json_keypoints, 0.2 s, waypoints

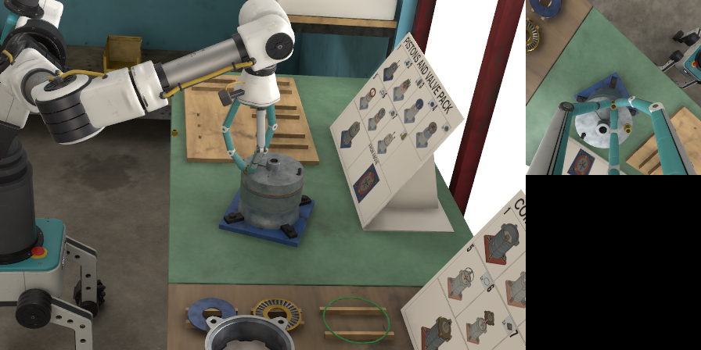R 564 -485 127, 0 0 -100, -14 99 0, 7, tips 0 -10 198, 10 4 199, -7 6 199. Base. Camera 352 -1747 908, 16 83 -53, 99 -13 9
{"arm": {"points": [564.1, -484.5, 247.2, 565.7, -498.2, 127.2, 561.9, -471.0, 127.2], "thumb": [0.0, -10.2, 198.3], "index": [10.0, 4.0, 198.9], "middle": [-7.2, 6.0, 199.1]}, "base": [0.0, 0.0, 0.000]}

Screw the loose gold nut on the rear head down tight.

{"arm": {"points": [564.1, -484.3, 247.7, 561.9, -502.8, 127.7, 565.5, -465.5, 127.7], "thumb": [0.0, 8.3, 190.8], "index": [-19.5, -5.0, 185.9], "middle": [15.4, -13.9, 186.1]}, "base": [0.1, -0.2, 0.000]}
